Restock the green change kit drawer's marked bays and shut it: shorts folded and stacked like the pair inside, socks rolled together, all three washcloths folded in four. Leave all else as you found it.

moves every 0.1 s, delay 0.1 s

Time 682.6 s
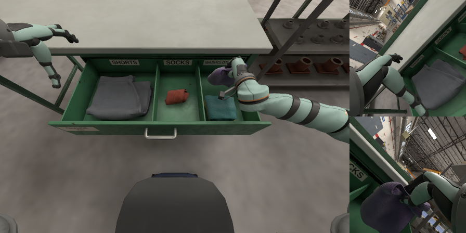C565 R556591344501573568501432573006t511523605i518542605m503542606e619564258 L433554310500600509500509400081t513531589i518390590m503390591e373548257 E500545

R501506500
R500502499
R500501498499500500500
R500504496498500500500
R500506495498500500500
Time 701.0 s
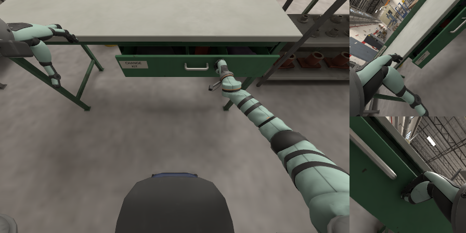C565 R559619381497568573497427568000t513533604i518540605m504536602e591594265 L433554310500600509500509400081t513531589i518390590m503390591e373548257 E500545

R501498521501502500500
R501498517501503500500
R501498514
R501498509500501500500
R501498505i500499500
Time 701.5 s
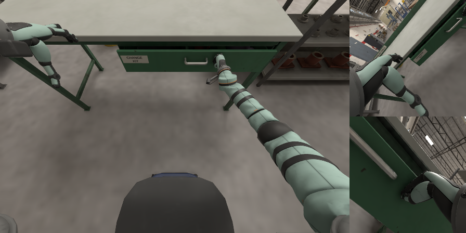C565 R559619390500567574499426567000t513533604i518540605m504537602e581592272 L433554310500600509500509400081t513531589i518390590m503390591e373548257 E500545

Ri500499500
R501497501t500503498m500504502
hold
Ri500501500
Rt500503499
R500497502i500501500
R500498504
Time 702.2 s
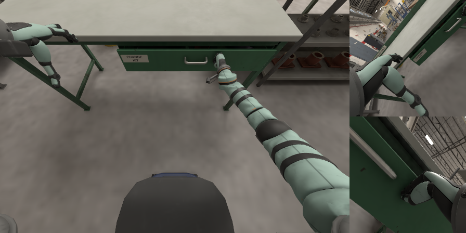C565 R559619391500567574500426567000t513532603i518539604m504536602e579592273 L433554310500600509500509400081t513531589i518390590m503390591e373548257 E500545

R500498505
R500498504
R500498504
R500498505
R500498505
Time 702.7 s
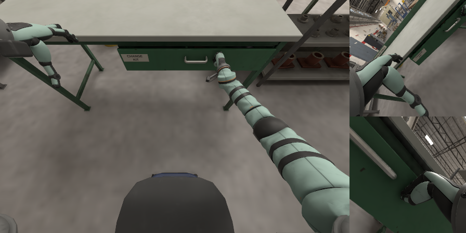C565 R559619393500567575500425567000t512531604i518539604m504536602e577591275 L433554310500600509500509400081t513531589i518390590m503390591e373548257 E500545

R500498503t500503499
R500497502
R500496501
R501497502i501502500
hold
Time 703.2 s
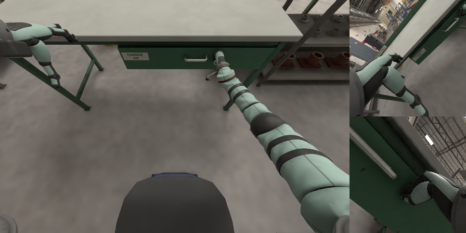C565 R559619396500567575500425567000t512531604i518539604m504536602e574589278 L433554310500600509500509400081t513531589i518390590m503390591e373548257 E500545

R501498501
hold
hold
R500498501i501504501
R500498502i501505501
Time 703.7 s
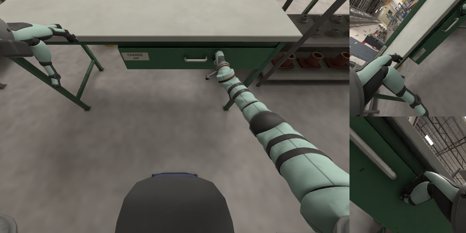C565 R560619397500567575500425567000t512530604i518537604m504534601e573588279 L433554311500600509500509400081t513531589i518390590m503390591e373548258 E500545

R500498503
R501499503
R501499503t500505498
Rt500505498
Rt500505498i501507502
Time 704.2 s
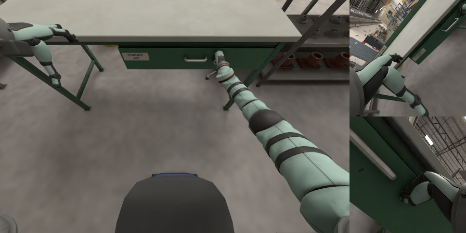C565 R560619398500566575500425566000t512528604i517535603m504532600e572587281 L433554311500600509500509400081t513531589i518390590m503390591e374548258 E500545

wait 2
R500500500i502508502
R500500496t500505499i502508502
R500499490
R501497483i501506501
R501494476
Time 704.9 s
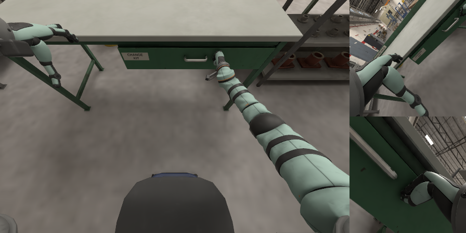C565 R559619395500567574500426567000t512530603i518539604m504538603e574590277 L433554311500600509500509400081t513531589i518390590m503390591e373548257 E500545

R501493473
R501493473500500501500t499490502i502514503m499512503
R501494475499500501500t500471503i502534504m499528505
R501494477496500500500t501460500i502546499m500544501
R500492477494500500500t501465497i500536498m501534499
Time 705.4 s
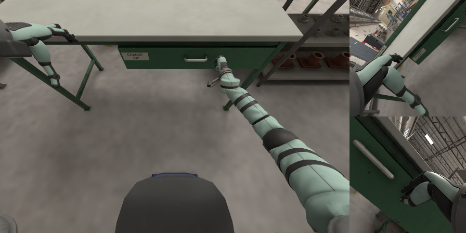C565 R559617382500567574500426567016t511522605i520551608m503552607e587596265 L433554310500600509500509400081t513531589i518390590m503390591e373548257 E500545

R500489477494500500500i498524495
R500487478494500500500m500510497
R501486478493500500500t500498499e520487496
R501485478493500500500m500504499e519486497
R500485479494500500500e516488496
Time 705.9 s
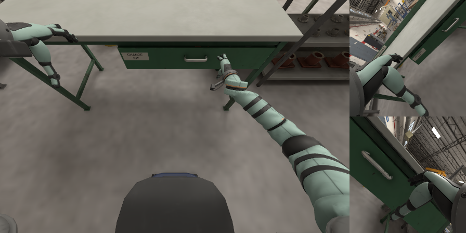C565 R559612369500576565500435576080t512488603i518590604m503588605e599592260 L433554310500600509500509400081t513531589i518390590m503390591e373548257 E500545

R500485480494500500500
R501485480493499500500i500499500
R501485480493499500500
R501484480493500500500t501501501i499499500
R501484480493500500500
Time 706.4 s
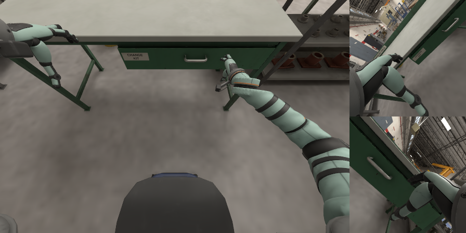C565 R559605358499583555500445583080t512488602i518589604m504590605e608586257 L433554310500600509500509400081t513531589i518390590m503390591e373548257 E500545

R501483481493500500500
R501483481493500500500
R502483481493500500500
R502482482493500500500
R502481482494500500500
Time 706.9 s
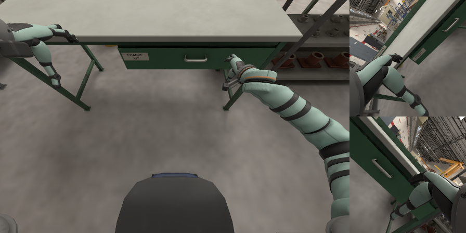C565 R559597347500590544500456590080t513489603i517589604m504590605e613579256 L433554310500600509500509400081t513531589i518390590m503390591e373548257 E500545

R502481482494500499500e508483502
R502483484494500500500
R502485487494500500500
R502489491496500500500
R501492494498500500500
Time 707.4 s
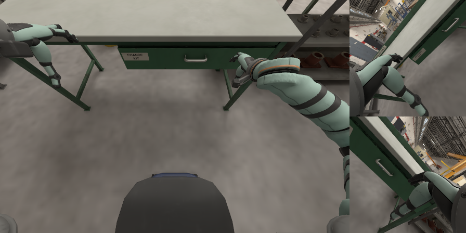C565 R560588338500594533500467594080t513489603i517589604m504590605e618571256 L433554310500600509500509400081t513531589i518390590m503390591e373548257 E500545

hold
hold
hold
R500498499
hold
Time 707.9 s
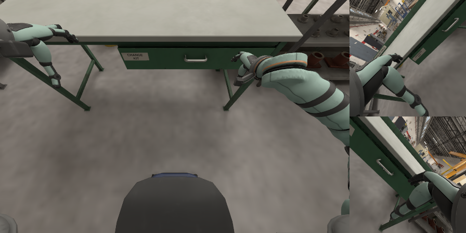C565 R560586336500595531500469595080t513489603i517589604m504590605e618569256 L433554310500600509500509400081t513531589i518390590m503390591e373548257 E500545

hold
hold
hold
hold
hold
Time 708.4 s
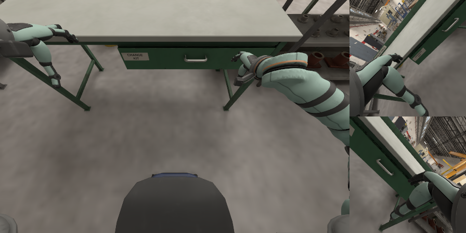C565 R560586336500595531500469595080t513489603i517589604m504590605e618569256 L433554310500600509500509400081t513531589i518390590m503390591e373548257 E500545

done
